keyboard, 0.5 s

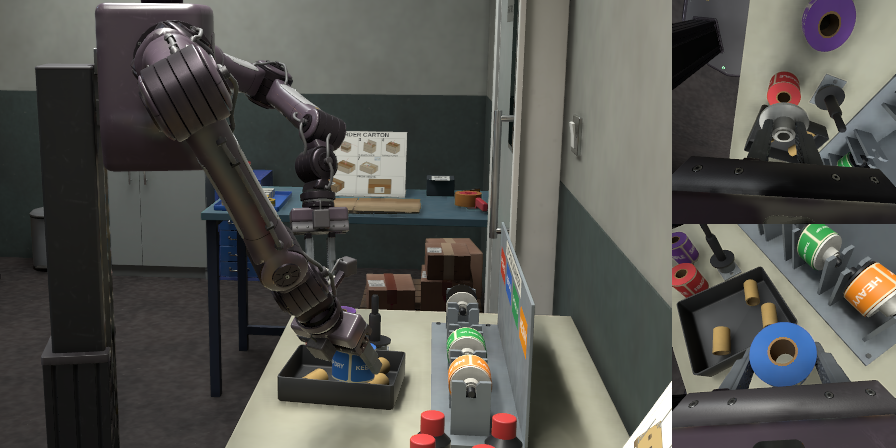R 32 509 1378, 39 73 56, 81 0 -58, 67. L -27 450 1719, 5 94 -33, 99 0 15, 27. Base. Camera 614, 0 20 98, 100 0 0

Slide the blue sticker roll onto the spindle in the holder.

R> d5 r24 w35 k2 e1 j2 x10 L> x27
